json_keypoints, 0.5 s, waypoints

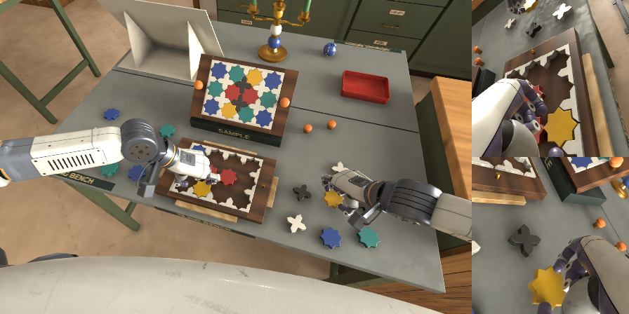R 403 -220 29, 0 0 -100, 82 57 0, 25, tips 17 19 107, 17 75 108, 6 44 67, -10 40 59, -21 40 54. L 384 158 45, 0 7 -100, -23 97 6, 29, tips 16 -17 107, 16 -78 108, 6 -44 74, -10 -41 63, -22 -39 59. Head 8 57. Camera 119 10 630, 53 8 -84, 15 -99 0
{"right": {"points": [403.6, -219.1, 148.8, 385.0, -232.4, 28.9, 422.0, -206.9, 28.8], "thumb": [16.9, 19.4, 107.5], "index": [16.8, 74.9, 107.9], "middle": [6.2, 43.9, 67.2], "ring": [-9.8, 40.0, 59.4], "little": [-21.3, 40.4, 53.9]}, "left": {"points": [383.1, 150.0, 165.2, 378.0, 181.8, 47.0, 389.4, 134.2, 43.9], "thumb": [16.0, -16.7, 106.8], "index": [16.1, -77.7, 108.1], "middle": [6.2, -43.8, 74.0], "ring": [-9.6, -40.6, 63.1], "little": [-21.6, -38.6, 59.0]}, "head": [0.148, 1.000]}

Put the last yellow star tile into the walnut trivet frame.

{"right": {"points": [427.8, -138.0, 175.6, 416.6, -148.7, 55.6, 439.0, -128.5, 55.5], "thumb": [16.9, 27.4, 104.5], "index": [18.4, 64.9, 104.9], "middle": [6.2, 44.9, 62.3], "ring": [-9.8, 41.0, 56.4], "little": [-21.6, 42.2, 51.0]}, "left": {"points": [386.1, 177.4, 180.1, 383.5, 243.3, 76.9, 399.9, 200.4, 60.6], "thumb": [15.9, -16.6, 106.8], "index": [15.4, -78.3, 108.1], "middle": [6.2, -43.8, 74.4], "ring": [-9.6, -40.5, 65.7], "little": [-21.4, -38.7, 59.5]}}
